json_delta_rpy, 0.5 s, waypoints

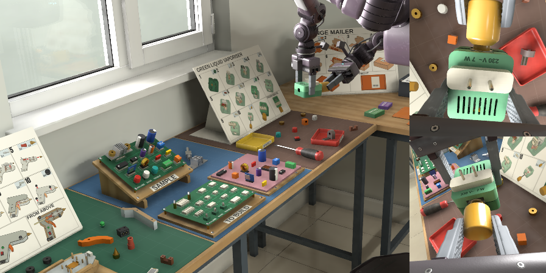R 464 -35 899, 9 90 -42, 96 -19 -21, 35. L 483 55 905, 0 0 -100, -98 22 0, 66. Base. Camera -827 1508 1478, 75 -56 -36, -62 -78 -6

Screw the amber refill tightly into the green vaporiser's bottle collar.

{"right": {"position": {"x": 1.1, "y": 0.4, "z": 0.1}, "rotation": {"roll": 7.3, "pitch": 28.4, "yaw": 3.4}, "grip": 0.23}, "left": {"position": {"x": 0.4, "y": -0.1, "z": 0.1}, "rotation": {"roll": -0.1, "pitch": 0.2, "yaw": 0.0}, "grip": 0.51}, "base": {"forward": -0.1, "left": 0.1, "turn_left": 0.0}}
